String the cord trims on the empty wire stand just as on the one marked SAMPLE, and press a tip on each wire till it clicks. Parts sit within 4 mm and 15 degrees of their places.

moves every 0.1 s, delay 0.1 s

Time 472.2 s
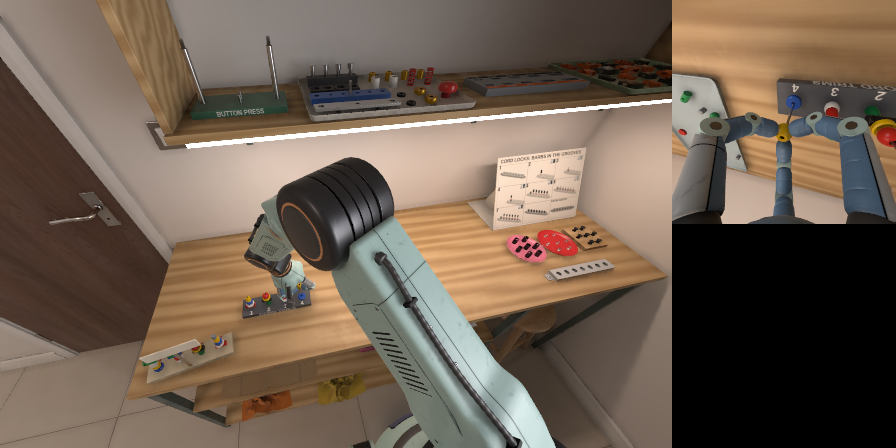C545 R471674354521596519406514532015t500485632i513507632m487508632e499548302

R500506500
R500513500
R500522500
R500526500
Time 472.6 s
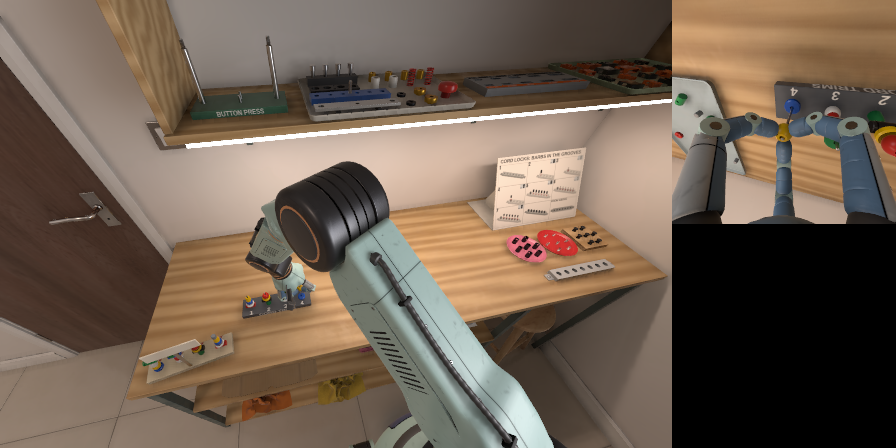C545 R471678354521596519406514532015t500485632i513507632m487508632e498550303

R500523500
R500517500
R500508500
hold
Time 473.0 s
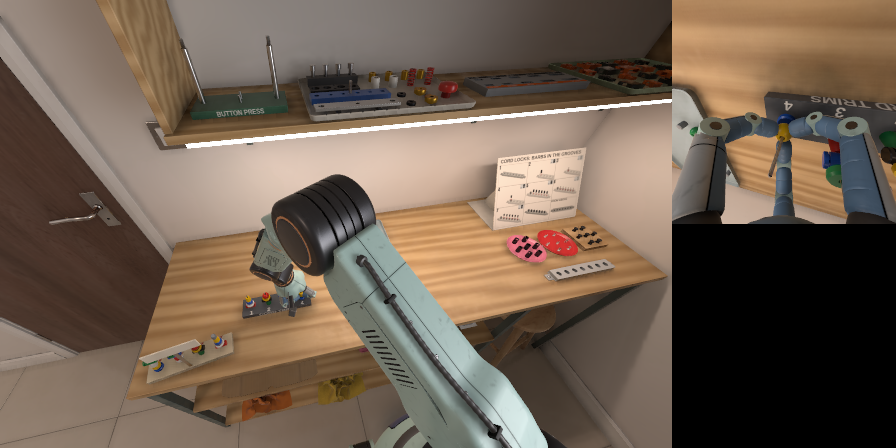C545 R471687354521596519406514532015t500485632i513507632m487508632e495556306

hold
Rt500503498i495498497m504497497
Rt500501499i498499499m502499499
Rt500499500i501500500m499501500
Rt500497500i503502500m497502500
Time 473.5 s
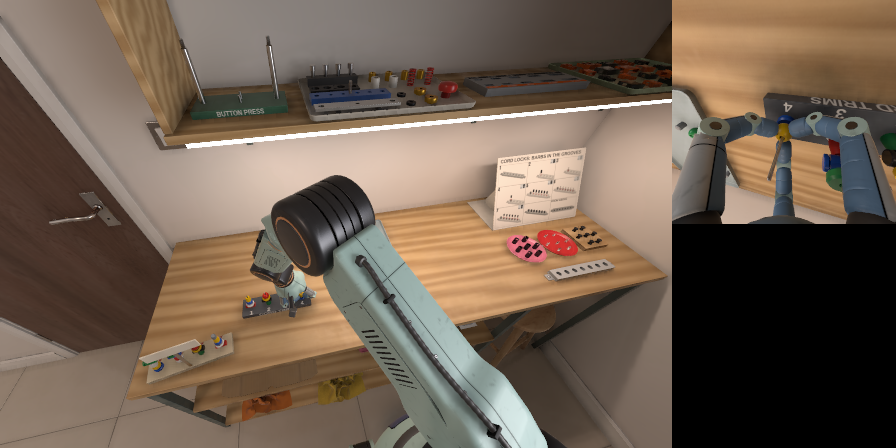C545 R471687354521596519406514532015t500484632i513507632m486508632e495557306

Rt500496500i504502500m497502500
hold
Ri502501500m498501500
Ri501501500
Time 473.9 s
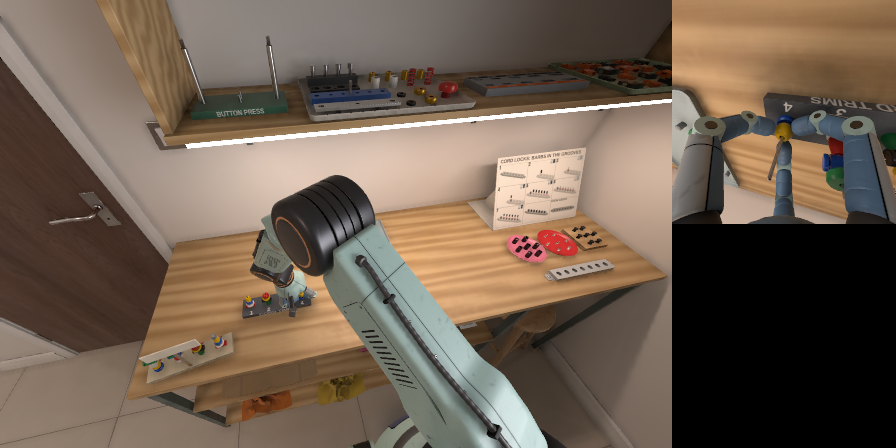C545 R471687354521596519406514532023t500480632i517509632m483510632e495557306

hold
hold
R500493500
R500484500t500503499i497499499m503498499
R500469500t500500501i500501500m500500501
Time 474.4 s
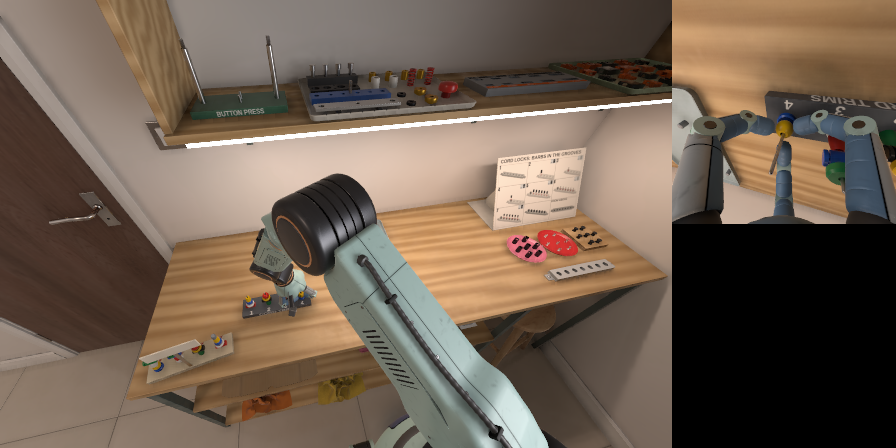C545 R471685354521596519406514532024t500480632i518510632m482510632e495556306

R503460503t500502499i497498498m503498498
R514467516t500499501i501500501m500500501
R525480531499500501500t500502499i498499499m503499499
R532495540498500502500t500504499i495497498m505497498
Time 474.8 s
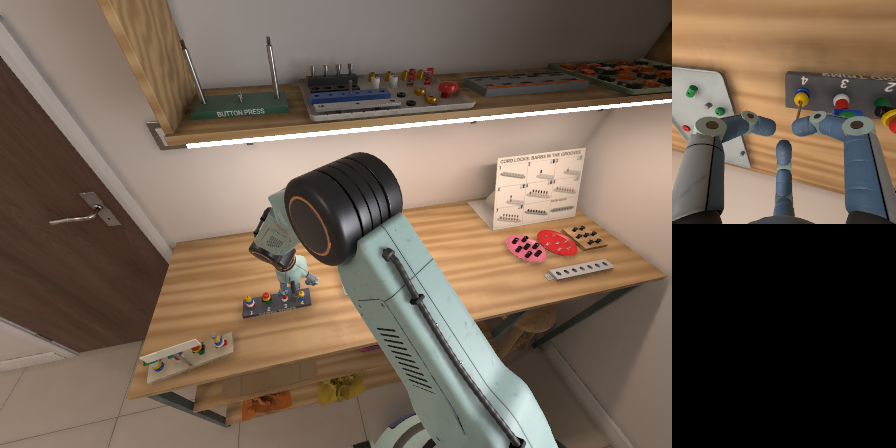C545 R475671359520596519406513532021t500481632i516509632m484509632e501547303

R535504543497501503500t500500501i500500501m499500501
R535508543497501504500
R535508543497500504500t500498501
R536508543496499504500
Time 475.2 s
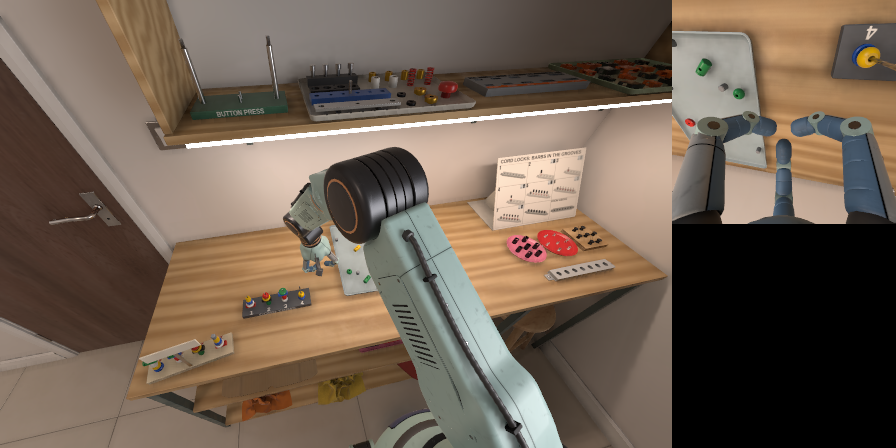C545 R490672377515598514406510532020t500482633i515509632m485509632e511550312

R537508544496500504500
R536508544497500504500
R535508543497500504500
R536508543497500504500
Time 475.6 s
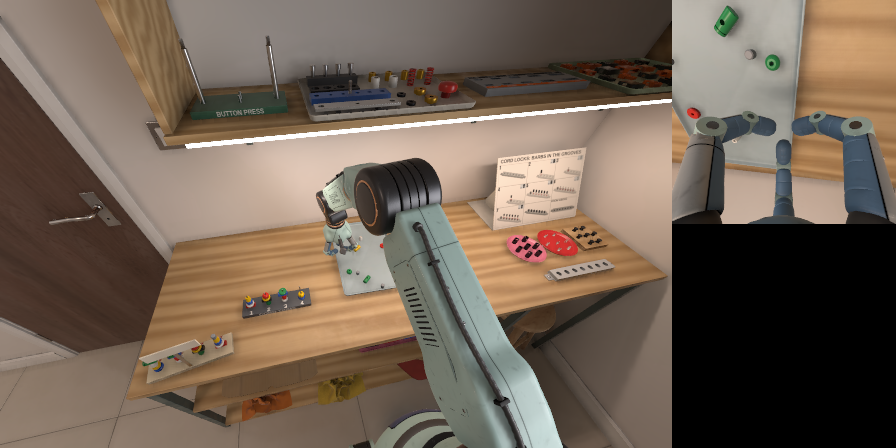C545 R506676395509599508405506531021t500482633i516509633m484509633e521559323

R535509543497500504500
R533508541497500503500
R530508538498500503500
R523506528
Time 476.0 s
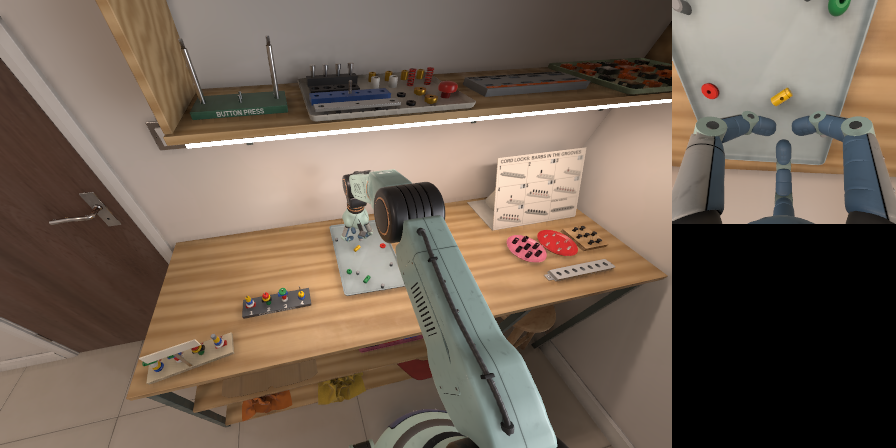C545 R520679413504600502405503531021t500482633i516509633m484509633e531577333

R514503517
R506501508
R501501502500500500500
R500500501
